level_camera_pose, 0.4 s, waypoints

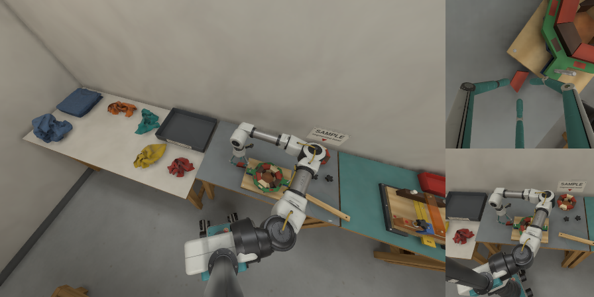R 118 982 449, 12 99 -3, -21 -1 -98, 52, tips 0 -32 200, 28 16 200, -28 16 200. Base. Camera 1045, 0 87 50, 100 0 0
R529745362512599497479499402052t500500500i500500500m500500500 B500500500

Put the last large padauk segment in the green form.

R530755362512599497479500402051
